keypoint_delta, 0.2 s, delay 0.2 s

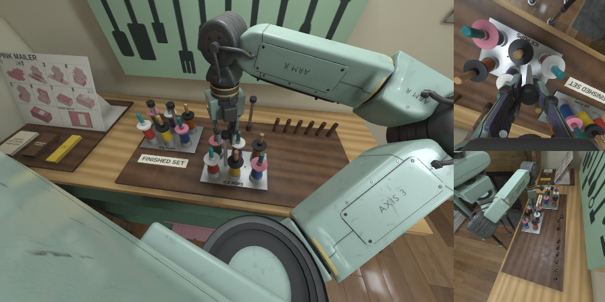R -5 334 313, 0 100 0, -96 0 -29, 25. Base. Head 26 52. Camera 515, 0 79 62, 100 0 0

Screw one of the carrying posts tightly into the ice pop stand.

R501499499474500476527500526 B500500500
